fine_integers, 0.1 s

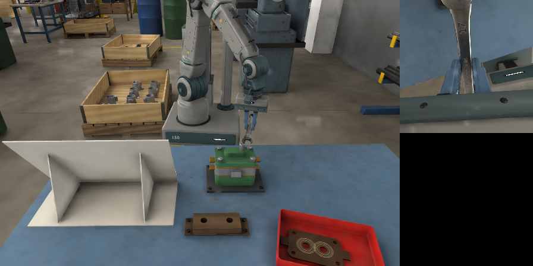R 312 247 128, 0 0 -100, -16 -99 0, 16. Base. Camera 1234 164 635, -86 -10 -51, -11 99 -1
31202,24715,12834,31284,-2535,-22,1602,0,0,0

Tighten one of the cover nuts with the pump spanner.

31393,24715,11867,31269,-2590,-41,23,-1,0,-1
